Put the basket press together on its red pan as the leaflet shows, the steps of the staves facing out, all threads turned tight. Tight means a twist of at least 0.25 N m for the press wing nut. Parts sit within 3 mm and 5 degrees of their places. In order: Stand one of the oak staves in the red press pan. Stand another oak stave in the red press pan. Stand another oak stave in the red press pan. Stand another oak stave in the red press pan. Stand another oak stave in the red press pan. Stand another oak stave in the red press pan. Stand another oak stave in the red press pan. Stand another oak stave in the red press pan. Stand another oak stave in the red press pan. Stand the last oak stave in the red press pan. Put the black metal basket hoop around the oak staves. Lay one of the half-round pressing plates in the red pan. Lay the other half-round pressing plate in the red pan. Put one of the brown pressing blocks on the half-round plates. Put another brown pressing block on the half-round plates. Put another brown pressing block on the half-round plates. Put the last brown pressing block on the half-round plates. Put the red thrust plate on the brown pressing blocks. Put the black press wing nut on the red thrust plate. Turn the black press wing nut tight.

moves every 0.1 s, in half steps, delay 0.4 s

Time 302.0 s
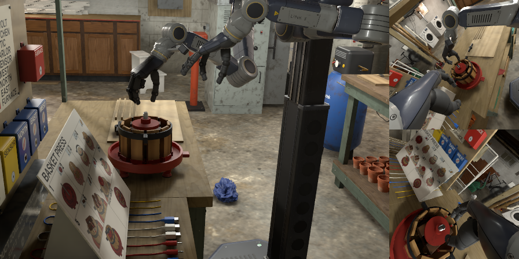C519 R462591589499600498417498445043t515518625i524576626m507576626r490540566l479539559e545577634 L516565549501600500586499449066t515469624i521419625m504355610r485371611l468387597e613521524

R464548586502516501500e490528529
R464548586502516501500e489524526
R466548587501516498500
R466548587500516500500
R466548587500516500500
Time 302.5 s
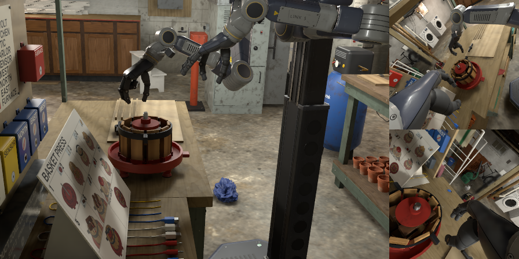C519 R451602613499600498409498458043t515518625i524576626m507576626r490540566l479539559e542584641 L516565549501600500586499449066t515469624i521419625m504355610r485371611l468387597e613522524

R464548586500516500500
R464548586502516501500e481508519
R466548587502516501500
R465548584500516500500
R464550586500516500500
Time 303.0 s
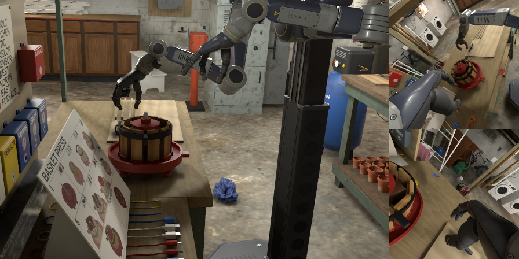C519 R440615636500600499404499472043t515518625i524576626m507576626r490540566l479539559e538589648 L516565549501600500586499449066t515469624i521419625m504355610r485371611l468387597e613522524

R466552583500516500500
R477552561502512501500
R488548535502506501500
R497530517
hold
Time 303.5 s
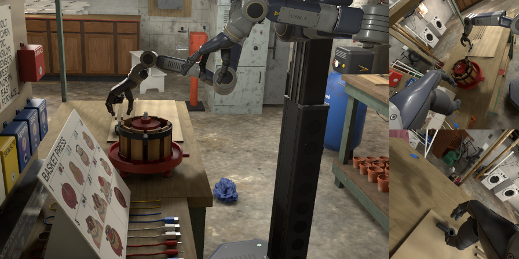C519 R430629658500600499401500487043t515518625i524576626m507576626r490540566l479539559e531591654 L516565549501600500586499449066t515469624i521419625m504355610r485371611l468387597e613522524

hold
hold
R499514502e496496495
R499530502498500499500
R499534502
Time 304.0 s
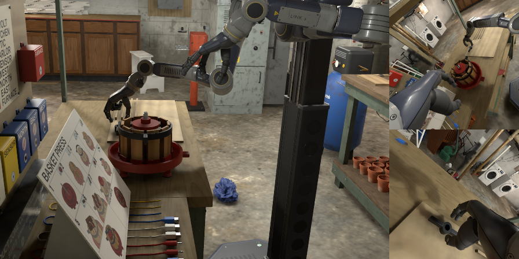C519 R428636663500600500401500489043t515518625i524576626m507576626r490540566l479539559e530592656 L516565549501600500586499449066t515469624i521419625m504355610r485371611l468387597e613522524

R502530504
R502516504
hold
hold
hold
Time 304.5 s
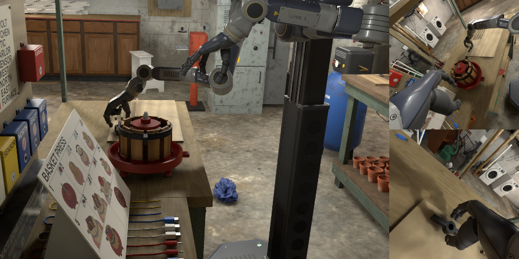C519 R428643663501600500401500489043t515518625i524576626m507576626r490540566l479539559e530593657 L516565549501600500586499449066t515469624i521419625m504355610r485371611l468387597e613522524

Rt500506500i500493500m499494500
hold
Rt500506500i500493500m500494500
Rt500505500i500493500m500494500
Rt500505500i500493500m500494500
Rt500501500i500493500m500494500
Rt500502499i500497499m500499499
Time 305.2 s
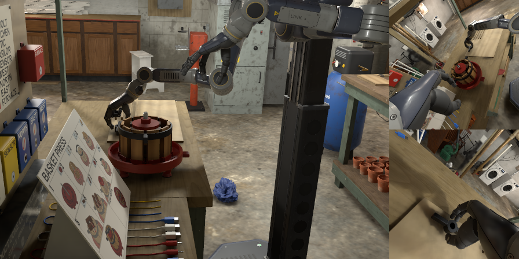C519 R428643663500600500401500489033t515523625i524570626m506570626r490540566l479539559e530593657 L516565549501600500586499449066t515469624i521419625m504355610r485371611l468387597e613522524

R502500501t501511497i499493498m500496498r500500499l500500499
Rt502521494i498491496m500493496r500500497l500500497
Rt503527492i498487496m499490496l501500497
Rt503525492r500500497
Rr500500497l501501498
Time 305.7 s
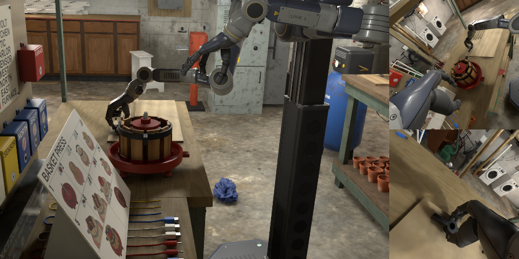C519 R428643663500600500401500489026t515524625i524564626m506565626r490540566l479539559e530593657 L516565549501600500586499449066t515469624i521419625m504355610r485371611l468387597e613522524

Rr500500497l501500498
Rm500490496r500500497l500500498
R505486496500496500500t503523493r500500497l500500498
R509464485500490500500
R514446469500480500500i497486495r500501498l500501498
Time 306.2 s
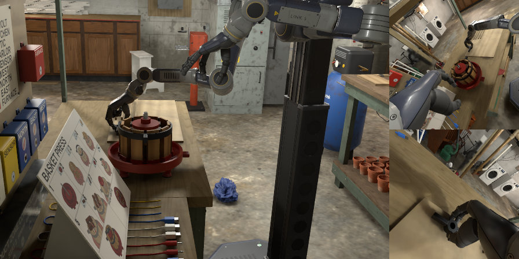C519 R428644663500600500401500489023t515527624i524565626m505564625r490540562l479540556e530593657 L516565549501600500586499449066t515469624i521419625m504355610r485371611l468387597e613522524

R521438454500470500500
R526438446500464500500
R527442444500464500500r499501499l500501499e501494487
R527448444500464500500e498490485
R526450446498462499500e495490485
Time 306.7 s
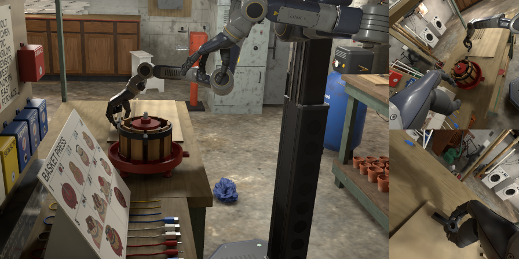C519 R430636658500600500402500478023t515527624i524565626m506564625r491540558l479540553e531593656 L516565549501600500586499449066t515469624i521419625m504355610r485371611l468387597e613522524

R526450446498462499500t502523493r500501499l500501499e490488485
R526450446498464499500e489486484
R527450444500464500500e489484484
R526450446500464500500r500501499e485482482
R528452447498464499500e484480481
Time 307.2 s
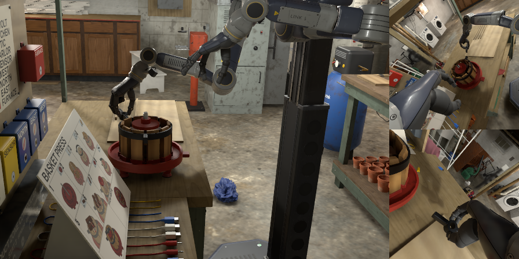C519 R437621642500600500416500446023t515527624i523565626m506564625r490541557l478541551e531591653 L516565549501600500586499449066t515469624i521419625m504355610r485371611l468387597e613522524

R526452446498464499500e482476480
R526450446500464500500e480474479
R526450446500464500500e480472479
R527450444498462499500e478470478
R526450446498462499500e478468478
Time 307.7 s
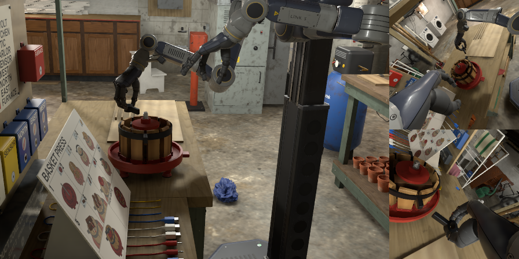C519 R445609626500600500439500421023t515526624i523565626m506564625r490543556l478542551e528586648 L516565549501600500586499449066t515469624i521419625m504355610r485371611l468387597e613522524

R528450447500464500500e480466476
R528450447500464500500
R527452444498464499500
R526454446498464499500
R526458446500464500500t501524493m500491497
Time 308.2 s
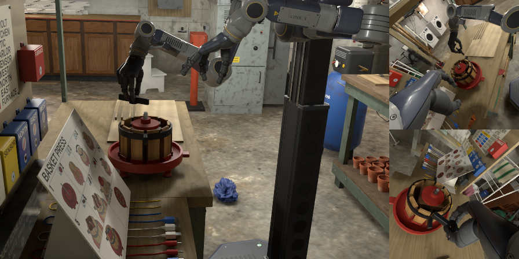C519 R452596611500600500470500405023t515526624i523565626m506564625r490543556l478542551e523578642 L516565549501600500586499449066t515469624i521419625m504355610r485371611l468387597e613522524

R526468446500464500500
R528490447498464499500
R527522448498466499500
R519546460498474499500
R511558481497486501500e508510502
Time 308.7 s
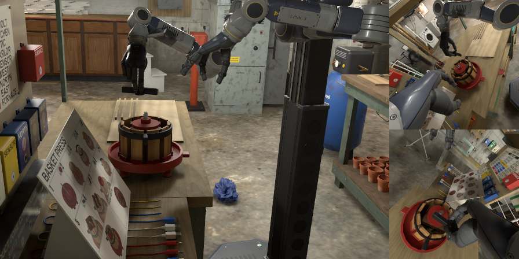C519 R459584595500600501504501400023t515527624i523565626m506564625r490543556l478542551e518568637 L516565549501600500586499449066t515469624i521419625m504355610r485371611l468387597e613522524

R504546498
R503520502
R502502504500500500500
hold
hold
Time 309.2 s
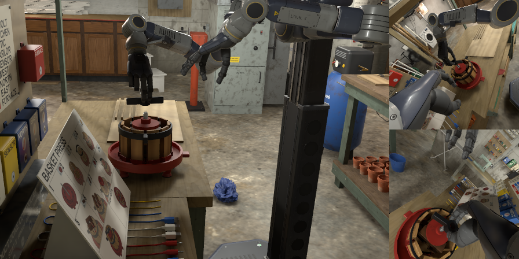C519 R463594584500600500528500404023t514527624i523565626m506565625r490543556l478542551e519568636 L516565549501600500586499449066t515469624i521419625m504355610r485371611l468387597e613521524

hold
R503498502
R503500502
R503502502
R503504502
R503506502
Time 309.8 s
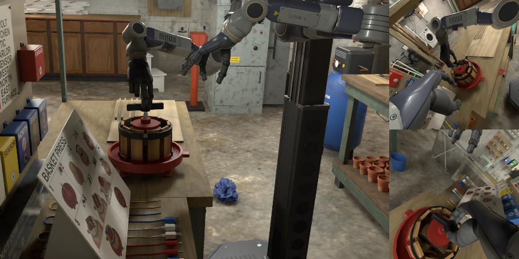C519 R463595584500600500528500404023t514527624i523565626m506564625r490543556l478542551e519569637 L516565549501600500586499449066t515469624i521419625m504355610r485371611l468387597e613522524

R502508504
R501508503
R501506503
hold
hold
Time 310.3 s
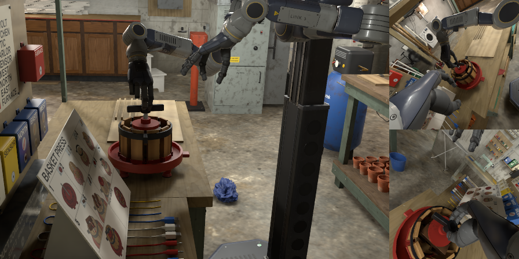C519 R464597584500600500528500404023t514527624i523565626m506564625r490543556l478542551e519569637 L516565549501600500586499449066t515469624i521419625m504355610r485371611l468387597e613522524

hold
R502502504501520498500
R502502504501556498500
R502502504500580500500
R502502504502586501500t504523492
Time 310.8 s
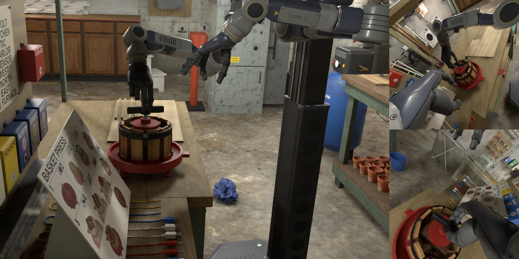C519 R464598584500600500528500404023t514527624i523565626m506564625r490543556l478542551e519570637 L516565549501600500586499449066t515469624i521419625m504355610r485371611l468387597e613522524

R501502503502586501500
R501502503500588500500
R502500504500588500500
R502500504502588501500
R501500503502568501500
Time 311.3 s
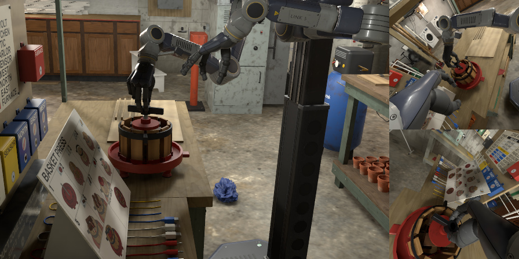C519 R464598584501600500462501408023t513526624i523564626m506564625r490543556l478542551e534579638 L516565549501600500586499449066t515469624i521419625m504355610r485371611l468387597e613522524

R501500503502532501500
R502500504500508500500t505524493
hold
hold
R501498503500500500500
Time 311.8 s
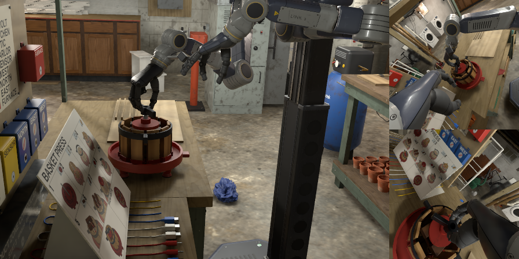C519 R464598584501600500414501448023t513526624i523564626m506564625r490543556l478542551e543581638 L516565549501600500586499449066t515469624i521419625m504355610r485371611l468387597e613522524

hold
hold
hold
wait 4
Rt503517495i499490497m500493497
Rt501505499i500497499m500498499
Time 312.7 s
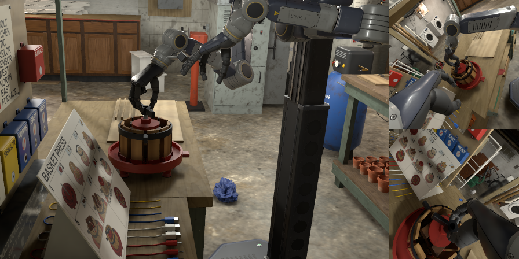C519 R464598584501600500414500449025t514525624i524565626m506565625r490543556l478542551e543581638 L516565549501600500586499449066t515469624i521419625m504355610r485371611l468387597e613522524

Rt500499500i500501500m500501500
Rt500498500i499502500m500502500
Rt500497500i499504500m500504500
Rt500496500i500505500m500505500
Rt501494500i500508500m500508500r500497503l500499501
Rt501496500r500498506l501498505
Rt501499500r500499505l500498504
Ri500501500r500500503l501498506
Rr500500502
Rr500500502l501499504
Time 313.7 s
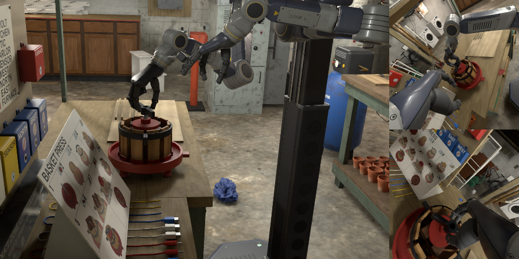C519 R464598584501600500414501449040t515519624i523574626m506573625r490540559l478541552e543581638 L516565549501600500586499449066t515469624i521419625m504355610r485371611l468387597e613522524

R503494502r500500502
R512478500497500505500r500500502
R522466499492500509500r500500502
R535478496483500516500r500500502
R545492492479500520500
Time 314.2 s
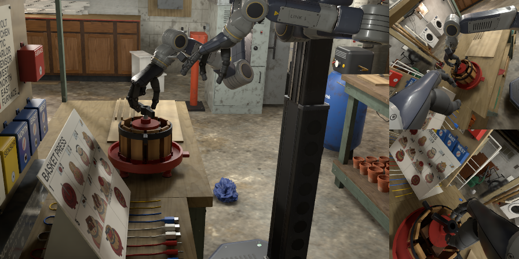C519 R464598584501600500414501449040t515519624i523575626m506574625r490540563l479539559e543581638 L516565549501600500586499449066t515469624i521419625m504355610r485371611l468387597e613522524

R544498494480500518500
R533498496485500514500
R515500498492500509500
hold
R502500501
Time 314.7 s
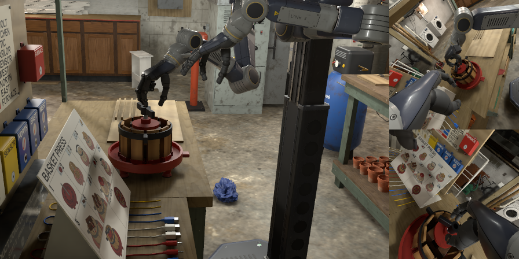C519 R472593582487598485415481450040t515519624i523575626m506574625r490540566l479539559e552589645 L516565549501600500586499449066t515469624i521419625m504355610r485371611l468387597e613522524

hold
R502498504t501500500i501501500
Rt518509500i501513500m501506502r500500502
Rt543529491i502531496m501527503r499501521l500499506
Rt551550475i502552484m500548497r496531550l495510532
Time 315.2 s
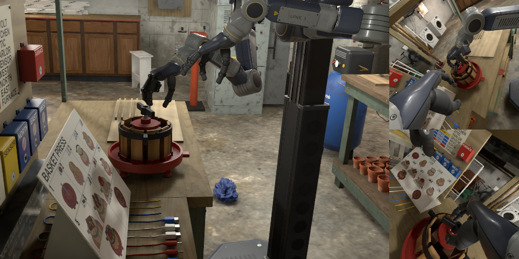C519 R474594581483597482416476451040t515519624i523575626m506574625r490540566l479539559e553591648 L516565549501600500586499449066t515469624i521419625m504355610r485371611l468387597e613522524

Rt533563460i502548478m498561483r490583543l486544544
Rt501560456i501533480m498546480r493601509l479578521
Rt485538471i500515488r496574481l484570498
Rt491514489i500505496l492539485
Rt496499502i496489510m499491506r501505495l500510492
